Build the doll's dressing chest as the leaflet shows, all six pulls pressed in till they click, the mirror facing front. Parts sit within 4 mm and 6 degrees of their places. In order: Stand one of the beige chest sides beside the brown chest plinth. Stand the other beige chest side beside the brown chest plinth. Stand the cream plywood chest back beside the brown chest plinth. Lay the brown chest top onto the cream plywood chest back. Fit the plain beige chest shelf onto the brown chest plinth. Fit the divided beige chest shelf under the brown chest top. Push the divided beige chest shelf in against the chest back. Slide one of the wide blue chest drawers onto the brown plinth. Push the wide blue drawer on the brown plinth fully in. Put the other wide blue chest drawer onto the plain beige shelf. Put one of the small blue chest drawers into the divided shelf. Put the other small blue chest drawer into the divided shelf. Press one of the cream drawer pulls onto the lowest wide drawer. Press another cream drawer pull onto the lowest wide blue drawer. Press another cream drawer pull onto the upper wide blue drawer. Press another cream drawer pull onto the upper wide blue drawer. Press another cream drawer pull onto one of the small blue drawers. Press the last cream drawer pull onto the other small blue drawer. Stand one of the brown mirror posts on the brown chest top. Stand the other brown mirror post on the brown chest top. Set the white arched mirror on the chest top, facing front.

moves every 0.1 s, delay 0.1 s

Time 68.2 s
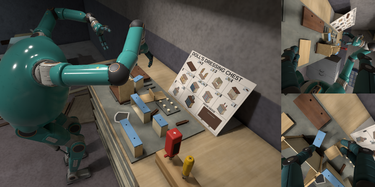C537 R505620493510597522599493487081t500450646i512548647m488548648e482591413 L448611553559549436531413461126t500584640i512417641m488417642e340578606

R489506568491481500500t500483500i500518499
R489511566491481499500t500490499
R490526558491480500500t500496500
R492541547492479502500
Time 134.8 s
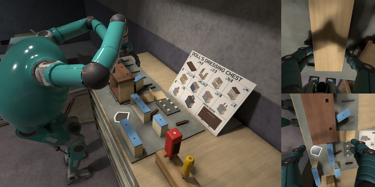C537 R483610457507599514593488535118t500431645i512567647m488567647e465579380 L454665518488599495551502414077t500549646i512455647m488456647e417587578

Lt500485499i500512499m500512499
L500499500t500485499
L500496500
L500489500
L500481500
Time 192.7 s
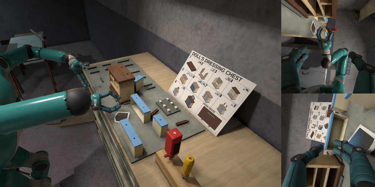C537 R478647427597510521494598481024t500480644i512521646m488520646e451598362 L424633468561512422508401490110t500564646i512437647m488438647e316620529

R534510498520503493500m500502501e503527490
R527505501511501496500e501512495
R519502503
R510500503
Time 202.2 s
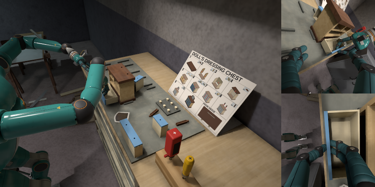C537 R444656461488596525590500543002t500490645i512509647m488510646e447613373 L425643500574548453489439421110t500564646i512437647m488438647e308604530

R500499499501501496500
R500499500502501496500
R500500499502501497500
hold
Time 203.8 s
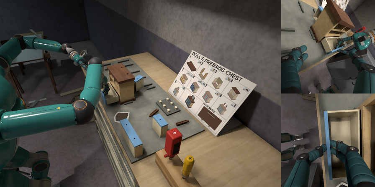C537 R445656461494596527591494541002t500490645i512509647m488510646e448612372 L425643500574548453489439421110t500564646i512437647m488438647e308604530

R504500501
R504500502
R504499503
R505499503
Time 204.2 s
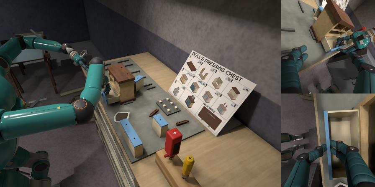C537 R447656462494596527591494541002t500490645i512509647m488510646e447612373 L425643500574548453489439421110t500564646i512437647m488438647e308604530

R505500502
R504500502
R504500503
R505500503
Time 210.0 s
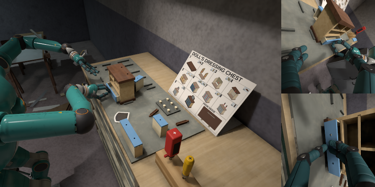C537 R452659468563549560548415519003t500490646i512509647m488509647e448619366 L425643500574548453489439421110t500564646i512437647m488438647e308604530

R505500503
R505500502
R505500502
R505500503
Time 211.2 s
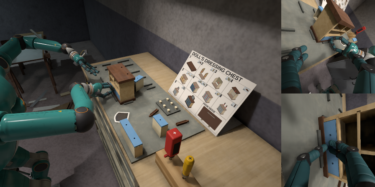C537 R457659471563549560548415519003t500490646i512509647m488509647e448618367 L425643500574548453489439421110t500564646i512437647m488438647e308604530

hold
R499500499
R493499496
R487496493499500500500t500496500i500504500m500504500
R483486490495496498500t500487500i500513500m500512500
R484475488491492496500t500496500i500504500m500504500e506473494
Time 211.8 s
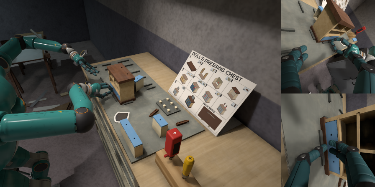C537 R454657469562550560548415521007t500488646i512511646m488511647e449616366 L425643500574547453489439421110t500564646i512437647m488438647e308604530

R492464488485488493500t500491500i500509500m500509500e506456494
R501456490480484491500t500497500i500503500m500504500e505445489
R506447491476479490500t500488500i500512500m500512500
R506442491473476490500t500484500i500517500m500517500
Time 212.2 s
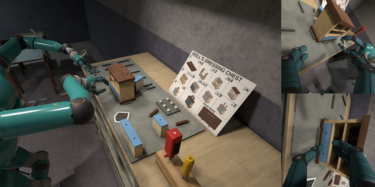C537 R451641464556558559531419550025t500478646i512520647m488520647e451595361 L425642500574547453489439421110t500564646i512437647m488438647e308604530

R507440490473474489500
R507442488475473489500
R510455480476472490500
R515471472477470491500
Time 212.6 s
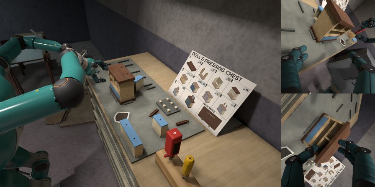C537 R453617458544571554493442581055t500464646i512535647m488535647e447574353 L425643500574547453489439421110t500564646i512437647m488438647e308604530

R520490463478468492500
R523505455479468492500
R526514450480467492500
R527517448482465493500e499508460
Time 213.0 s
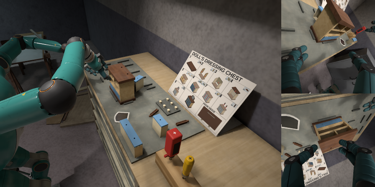C537 R461614441530583547449472581056t500463646i512536647m488536647e448575337 L425643500574547453489439421110t500564646i512437647m488438647e308604530

R527519447483464494500
R527518447484464494500
R527519448486463495500
R527519448487463496500
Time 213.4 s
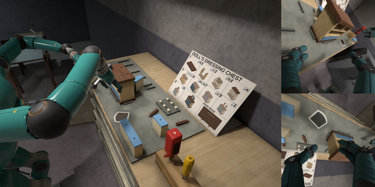C537 R472622419515591539412494547056t500463646i512536647m488536647e447580322 L425642500574547453489439421110t500564646i512437647m488438647e308604530

R527519447489462497500
R527518448490461498500e497509485
R527518449491462499500e498508490
R524517453493464499500e500507495
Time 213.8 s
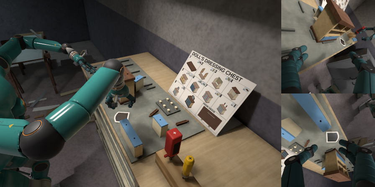C537 R484630396499596529400501493056t500463646i512536647m488536647e446584316 L425643500574548453489439421110t500564646i512437647m488438647e308604530

R519518462494471499500
R514519473496479499500
R508519486497489500500
R503517495
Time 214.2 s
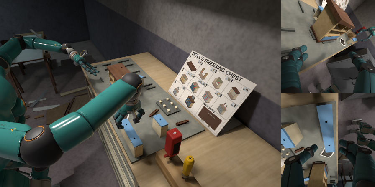C537 R491638381490597520410500456056t500463646i512536647m488536647e446588315 L425643500574548453489439421110t500564646i512437647m488438647e308604530

R500511499
R500504500500500499500
R500500500
hold
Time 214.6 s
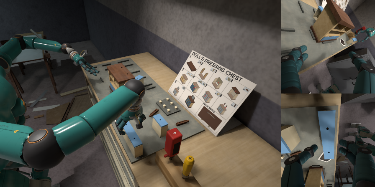C537 R491641381490598519410500455056t500463646i512536647m488536647e446589315 L425642500574548453489439421110t500564646i512437647m488438647e308604530

hold
hold
hold
R499507501
R499513501
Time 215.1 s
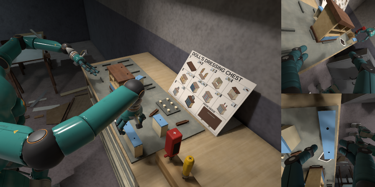C537 R491642381491598519410500456056t500463646i512536647m488536647e446589314 L425642500574547453489439421110t500564646i512437647m488438647e308604530

R499516500
R500513500
R500508500
hold
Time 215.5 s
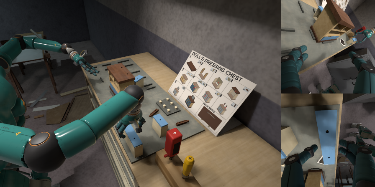C537 R491648381491598519410500456056t500463646i512536647m488536647e446591314 L425643500574548453489439421110t500564646i512437647m488438647e308604530

hold
Rt500505500i500496500m500496500
R500500500i500495500m500495500
Rt500505500i500495500m500495500
Rt500506500i500495500m500495500
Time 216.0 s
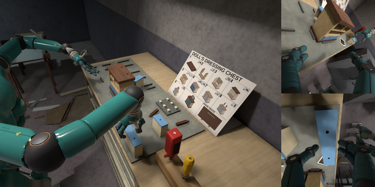C537 R491648381491598519410500456048t500468646i512532647m488532647e446591314 L425643500574548453489439421110t500564646i512437647m488438647e308604530

Rt500506500i500495500m500495500
Rt500506500i500495500m500495500
Rt500506500i500495500m500495500
Rt500506500i500495500m500495500
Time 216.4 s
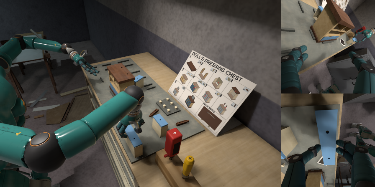C537 R491648381491598519410500456036t500474646i512527647m488527647e446591314 L425643500574548453489439421110t500564646i512437647m488438647e308604530

Rt500501500i500499500m500498500
Rt500508497i500495498m500495498
Rt500516494i500489497m500489497
Rt500521491i500485495m500485495
Rt500520493
Rt500519493i500484495m500484495
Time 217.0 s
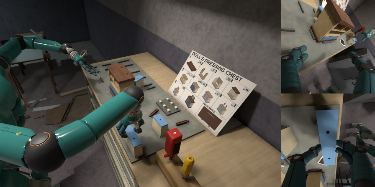C537 R491648381491598519410500456032t500477645i512526646m488526646e446591314 L425643500574548453489439421110t500564646i512437647m488438647e308604530

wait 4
R500500501
hold
hold
hold
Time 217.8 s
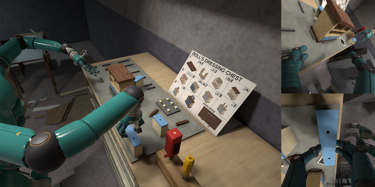C537 R491648381491598519410500456032t500477645i512526646m488526646e447591314 L425643500574548453489439421110t500564646i512437647m488438647e308604530

R501497500
R501493500501500501500
R500485500
R499479500500500500500
R500479500
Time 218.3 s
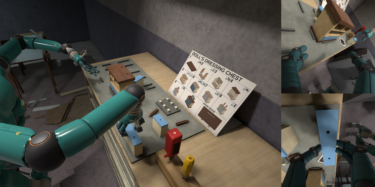C537 R491643381490597520410500456032t500477645i512526646m488526646e446590315 L425643500574548453489439421110t500564646i512437647m488438647e308604530

R500484499
R500490500
hold
hold
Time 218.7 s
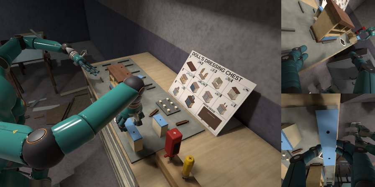C537 R491638381490598520410500456032t500477645i512526646m488526646e446588315 L425643500574548453489439421110t500564646i512437647m488438647e308604530

hold
R495501506502500497500e497495495
R489502514504500493500
R481503525508499487500
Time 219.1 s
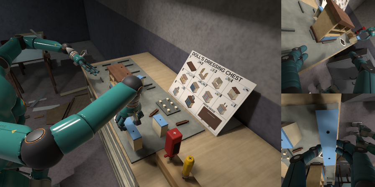C537 R489638384495597523410506456032t500477645i512526646m488526646e445587313 L425642500574547453489439421110t500564646i512437647m488438647e308604530

R473505535511499482500
R465506545514500477500
R461507551515499474500
R461506550515499475500
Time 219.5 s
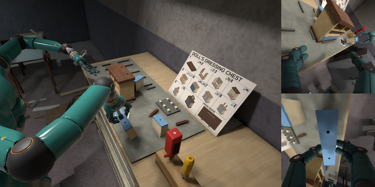C537 R476641402526588539419542460032t500477645i512526646m488526646e443588307 L425643500574547453489439421110t500564646i512437647m488438647e308604530

R463507547514499477500e510510515
R465507545513499477500e515516527 Le499499500
R466507545513500477500
R467507546513501477500
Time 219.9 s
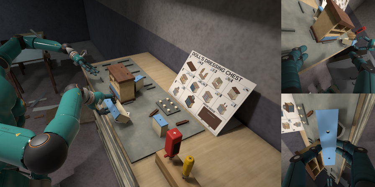C537 R462644422552566554439573470032t500477645i512526646m488526646e449595318 L425643500574548453489439421110t500564646i512437647m488438647e308604530

R465505550513502474500
R462508554513502471500
R461507555514503471500
R464507551513503473500
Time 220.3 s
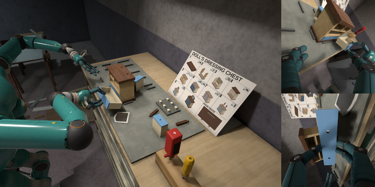C537 R447646444574529561472595488032t500477645i512526646m488526646e452617353 L425643500574548453489439421110t500564646i512437647m488438647e308604530

R473506542510502478500e478529564
R484505534507502483500e480516545
R500502523504501490500
R510502512
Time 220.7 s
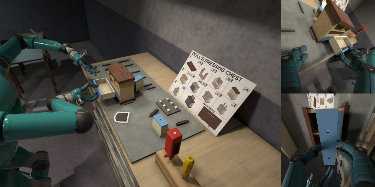C537 R440648459580504560496600499032t500477645i512526646m488526646e444625373 L425643500574547453489439421110t500564646i512437647m488438647e308604530

R510500505
hold
hold
hold
hold
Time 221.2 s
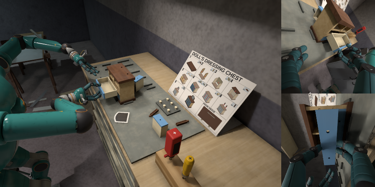C537 R443648461580503560497600499032t500477645i512526646m488526646e445625372 L425643500574548453489439421110t500564646i512437647m488438647e308604530

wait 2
R501500500501500500500
R502500501501499499500
R503500501
R503499501
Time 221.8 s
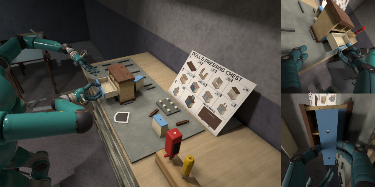C537 R444648461579502561497600500032t500477645i512526646m488526646e445625372 L425643500574548453489439421110t500564646i512437647m488438647e308604530

R503500501
R503500502
R504500502
R504500502
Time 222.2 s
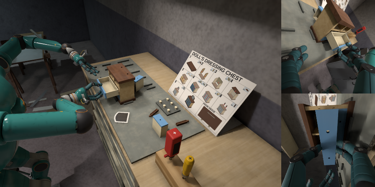C537 R445648462579502561498600500032t500477645i512526646m488526646e445624371 L425643500574548453489439421110t500564646i512437647m488438647e308604530

R505500502
R505500503
R505499503
R505500502
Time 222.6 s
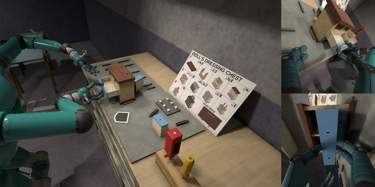C537 R447648463579502561497600500032t500477645i512526646m488526646e445624371 L425643500574548453489439421110t500564646i512437647m488438647e308604530

R505500502
R505500502
R505500502
R505500502
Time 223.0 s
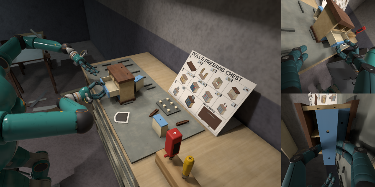C537 R449648464579502561498600500032t500477645i512526646m488526646e446624371 L425643500574548453489439421110t500564646i512437647m488438647e308604530

R505500503
R505500503
R504500502
R504500502
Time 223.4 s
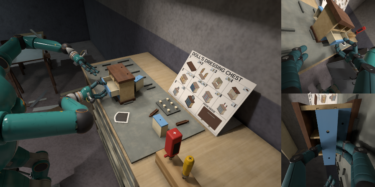C537 R451648465579502561498600500032t500477645i512526646m488526646e446623371 L425643500574548453489439421110t500564646i512437647m488438647e308604530

R505500502t500518494i500484495m500484495
R505500502
R505500502
R505499503
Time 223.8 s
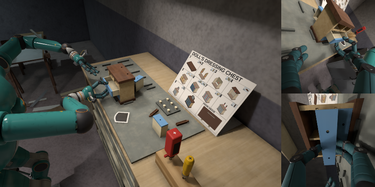C537 R454648466579502561498600500032t500476645i512526646m488525646e446623370 L425643500574548453489439421110t500564646i512437647m488438647e308604530

R505499503
R505500503
R505500502
R504500502
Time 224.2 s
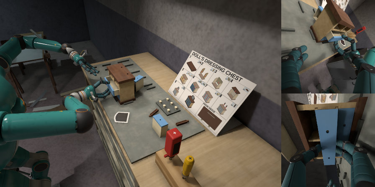C537 R456648467579502561497600500032t500476645i512526646m488525646e446623370 L425643500574548453489439421110t500564646i512437647m488438647e308604530

R504500502
R505500503
R505499503
R505499502
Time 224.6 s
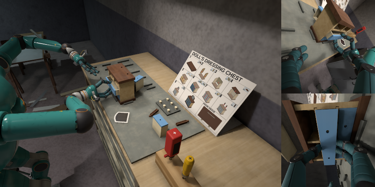C537 R458648468579502561497600500032t500476645i512526646m488525646e446622370 L425643500574548453489439421110t500564646i512437647m488438647e308604530

R504500502
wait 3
Rt500510497i500492498m500492498
Rt500501500i500499500m500499500
Rt500499500i500501500m500501500
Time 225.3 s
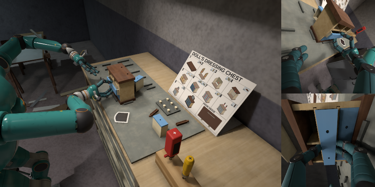C537 R459648468579502561497600500035t500475646i512527646m488527646e446622370 L425643500574548453489439421110t500564646i512437647m488438647e308604530

Rt500497500i500503500m500503500
Rt500497500i500504500m500504500
Rt500490500i500508500m500508500
Rt500490500i500509500m500509500
Ri500505500m500505500
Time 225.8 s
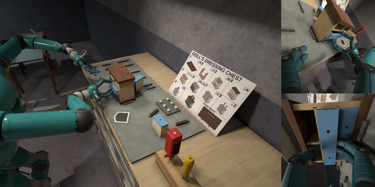C537 R459648468579502561498600500050t500467646i512534646m488534646e446622370 L425643500574548453489439421110t500564646i512437647m488438647e308604530

hold
hold
R497500500
R492499500
R488499501e498499507
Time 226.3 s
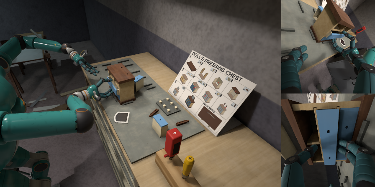C537 R458647468579502561498600500055t500463646i512536646m488536646e446623371 L425643500574548453489439421110t500564646i512437647m488438647e308604530

R486499501
R490499501
R495499500
hold
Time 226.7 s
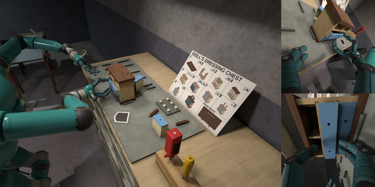C537 R453647469579502561498600500055t500463646i512536646m488536646e445622373 L425643500574547453489439421110t500564646i512437647m488438647e308604530

R500500500
Rt500505500i500495500m500495500
hold
Rt500505500m500495500
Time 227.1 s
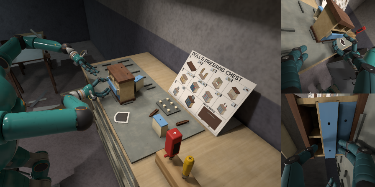C537 R453647469579502561498600500049t500466646i512533646m488533646e445622373 L425643500574548453489439421110t500564646i512437647m488438647e308604530

Rt500505500i500495500m500495500
Rt500505500i500495500m500495500
Rt500505500i500495500m500495500
Rt500506500i500495500m500495500
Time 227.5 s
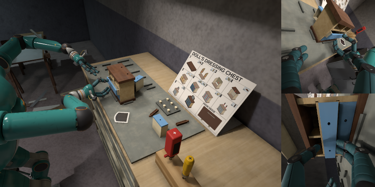C537 R453647469579502561498600500038t500472646i512528646m488527646e445623373 L425643500574548453489439421110t500564646i512437647m488438647e308604530

Rt500505500i500495500m500495500
Rt500505500i500495500m500495500
Rt500505500i500496500m500495500
Rt500505500i500496500m500495500
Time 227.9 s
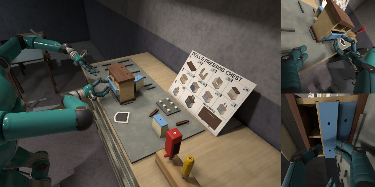C537 R453647469579502561498600500027t500478646i512522646m488522646e445623373 L425643500574548453489439421110t500564646i512437647m488438647e308604530

Rt500505500i500496500m500495500
Rt500505500i500496500m500495500
Rt500505500i500496500m500495500
Rt500505500i500496500m500495500
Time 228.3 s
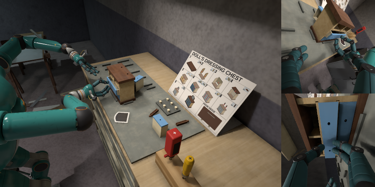C537 R453647469579502561498600500016t500484646i512518646m488516646e445622373 L425643500574547453489439421110t500564646i512437647m488438647e308604530

Rt500505500i500496500m500495500
Ri500496500m500495500
Ri500496500
Ri500496500
